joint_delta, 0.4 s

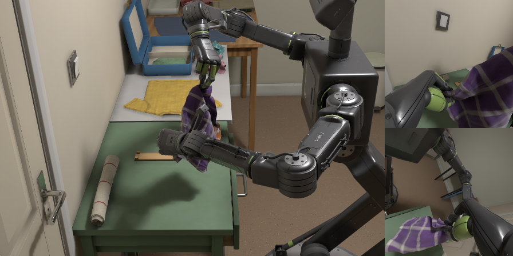R joints 105 20 -73 83 126 -78 -59, 428 47 1151, 21 18 -96, -56 83 3, 0, tips 11 36 124, 18 50 125, 5 51 124, -10 43 56, -22 42 51. L joints 84 62 -89 102 121 -28 17, 518 133 998, -12 -75 -65, -95 27 -13, 0, tips 14 -36 125, 24 -47 125, 7 -49 126, -10 -43 56, -22 -42 51. Torso joints 384. Base. Camera 398 1498 1828, 4 -87 -50, -100 -3 -3

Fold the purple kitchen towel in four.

R495467468507481548585500t506523491i502485494m500492495r500500500l500500500 L472457569397542380281500t504476490i496510496m498511494r500500500l500500500 B500500500
